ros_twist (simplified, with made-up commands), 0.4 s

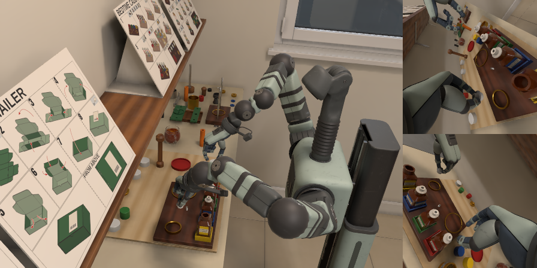R 400 -36 181, 0 1 -100, 96 26 0, 15, tips 13 20 104, 13 58 105, 5 37 62, -8 34 55. L 474 170 141, 29 10 -95, -35 94 -1, 2, tips 13 -29 104, 13 -50 105, 6 -38 53, -8 -36 48. Base. Camera 321 1165 977, 9 -86 -51, -99 -14 6

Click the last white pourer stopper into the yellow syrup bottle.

right_twist: {linear: {x: 0.000, y: 0.001, z: 0.000}, angular: {x: 0.00, y: 0.00, z: 0.00}}
right_gripper: {position: 0.015}
right_thumb: {thumb_x: 0.000, thumb_y: 0.000, thumb_z: 0.000}
right_index: {index_x: 0.000, index_y: 0.000, index_z: 0.000}
right_middle: {middle_x: 0.000, middle_y: 0.000, middle_z: 0.000}
right_ring: {ring_x: 0.000, ring_y: 0.000, ring_z: 0.000}
left_twist: {linear: {x: -0.166, y: 0.022, z: -0.002}, angular: {x: 0.00, y: 0.02, z: -0.19}}
left_gripper: {position: 0.000}
left_thumb: {thumb_x: 0.000, thumb_y: 0.000, thumb_z: 0.000}
left_index: {index_x: 0.000, index_y: 0.000, index_z: 0.000}
left_middle: {middle_x: 0.000, middle_y: 0.000, middle_z: 0.000}
left_ring: {ring_x: 0.000, ring_y: 0.000, ring_z: 0.000}
cmd_vel: {linear: {x: 0.000, y: 0.000}, angular: {z: 0.000}}
